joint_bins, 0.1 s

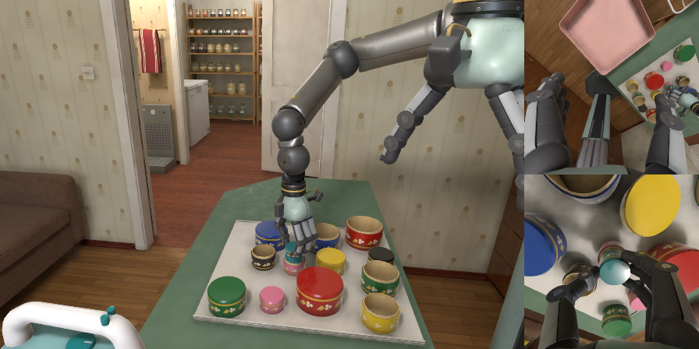R joints 36 75 -65 94 -62 -11 12, 391 -482 80, 0 5 -100, -1 100 5, 40, tips 0 -25 144, 23 22 146, 0 33 147, -23 21 146. L joints 123 -10 -118 69 -70 42 -101, 554 -85 441, 0 0 -100, 0 -100 0, 126, tips 0 76 145, 23 -74 147, 0 -74 147, -23 -74 147. Torso joints 899. Base. Camera 932 54 564, -59 -73 -36, -78 63 0

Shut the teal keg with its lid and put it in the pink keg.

127 127 127 126 130 128 127 50 128 128 128 128 128 128 128 128 128 128 128 128 128 128 128 128 128 128 128 255 128 128 128 128 128 128 128 128 128 128 128 128 128 128 128 128
